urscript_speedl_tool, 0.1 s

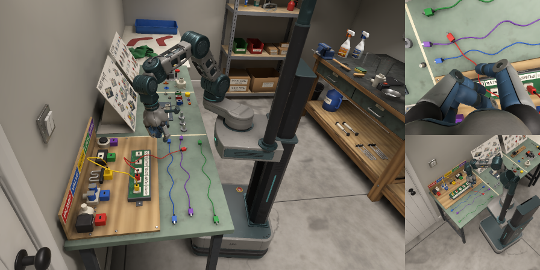R -124 697 911, 22 97 8, -73 21 -65, 0, tips 0 21 129, 20 0 157, 0 -19 96, -21 0 157. Base. Camera 834, 5 59 80, 100 -8 0

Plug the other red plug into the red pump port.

speedl(in_tool([-0.047, -0.055, 0.201, 1.12, -0.01, 0.47]), a=5)
rq_move(255)
set_thumb([0.000, 0.000, 0.000])
set_index([0.000, 0.000, 0.000])
set_middle([0.000, 0.000, 0.000])
set_ring([0.000, 0.000, 0.000])
set_base([0.000, 0.000, 0.00])
